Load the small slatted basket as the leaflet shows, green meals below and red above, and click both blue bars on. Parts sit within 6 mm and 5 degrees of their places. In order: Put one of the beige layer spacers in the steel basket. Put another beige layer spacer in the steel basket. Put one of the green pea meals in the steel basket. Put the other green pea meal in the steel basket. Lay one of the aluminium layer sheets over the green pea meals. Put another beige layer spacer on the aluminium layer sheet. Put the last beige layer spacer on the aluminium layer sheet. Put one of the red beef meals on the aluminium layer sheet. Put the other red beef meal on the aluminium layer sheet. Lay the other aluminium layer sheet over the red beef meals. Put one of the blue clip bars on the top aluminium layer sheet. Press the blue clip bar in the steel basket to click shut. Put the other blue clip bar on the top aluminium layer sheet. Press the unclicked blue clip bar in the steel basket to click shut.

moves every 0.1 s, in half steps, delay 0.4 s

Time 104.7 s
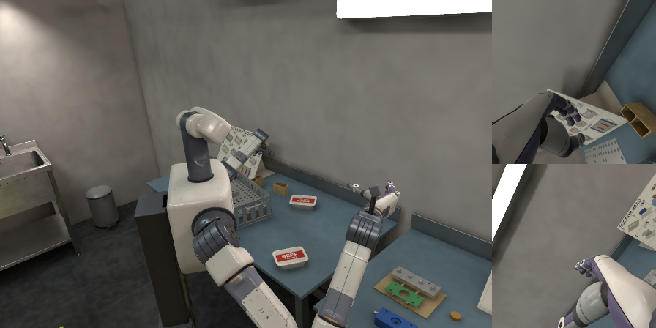C523 R579624477489494599598513511096t515488623i521606624m504606625r487607622l472604602e516684388 L501695726449574544435500424023t515472624i524434626m507434625r490460566l479461559e460674624

L501574498i500492498
L501542498
L500516500m500499500
hold
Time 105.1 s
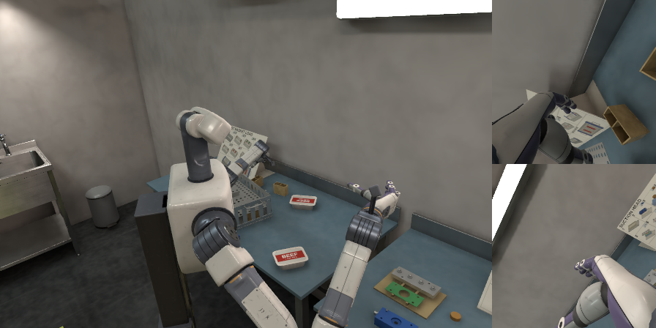C523 R579624477489494599598513511096t515488623i521606624m504606625r487607622l472604602e516684388 L501714726449574543435500424093t515507624i524400626m506399626r490460566l479461559e461680621

hold
L500500500
L497514503
L491538508
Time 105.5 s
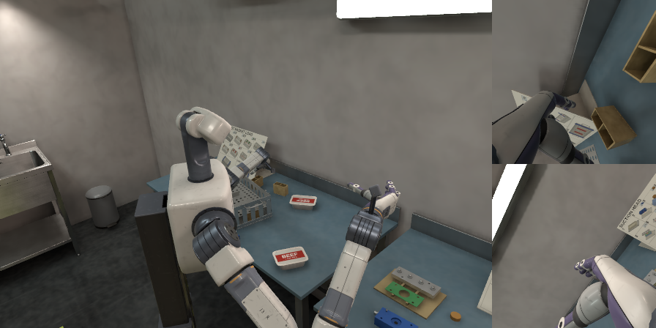C523 R579624477489494599598513511096t515488623i521606624m504606625r487607622l472604602e516684388 L501719725449574544435500424096t515510624i524400626m507396625r490460566l479461559e462681620

L488558511
L489564509
L494562505
L498554501
L500538500
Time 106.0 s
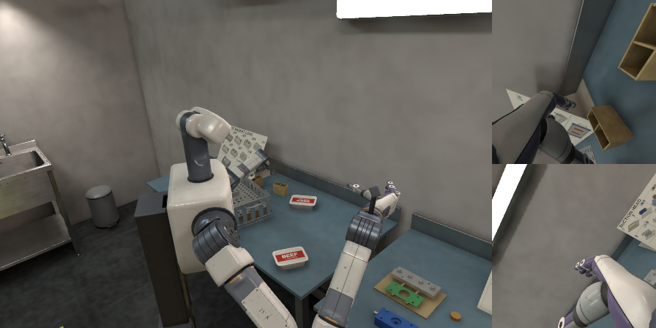C523 R579624477489494599598513511096t515488623i521606624m504606625r487607622l472604602e516684388 L500724726449574544435500424096t515510624i524401626m507396625r490460566l479461559e462681620

hold
hold
hold
Lt500485501i500507499m500512500
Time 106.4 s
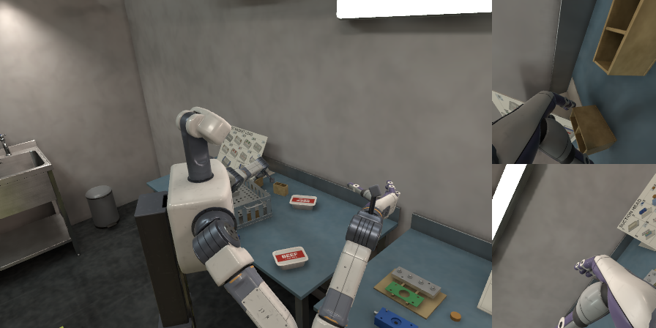C523 R579624477489494599598513511096t515488623i521606624m504606625r487607622l472604602e516684388 L498736727449574544435500424096t515510624i524401626m507396625r490460566l479461559e467680619

hold
Li500507499m500512500
Lt499502499i500500499m500507500
L500500500t500496501i500501501m500502501r500500499
Lt500488501i500504501m500504500r500500497l501499498
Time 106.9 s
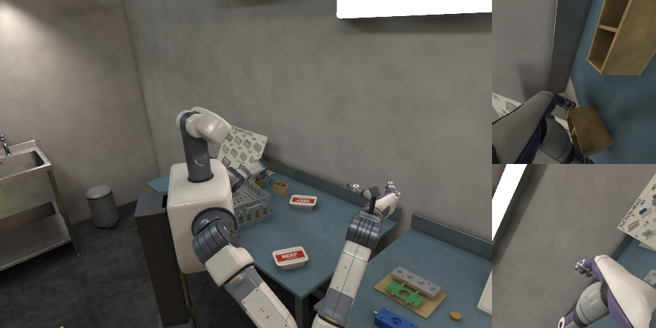C523 R579624477489494599598513511096t515488623i521606624m504606625r487607622l472604602e516684388 L499737727449574544435500424093t515507624i524401626m507398625r490460566l479461559e468680619

Lt501480501i499506501m500505500
Lt500483500m500507499r500500497l501500497
Lt500483500i499507501m500509499r500500497l500500497
Li500508501m500510499
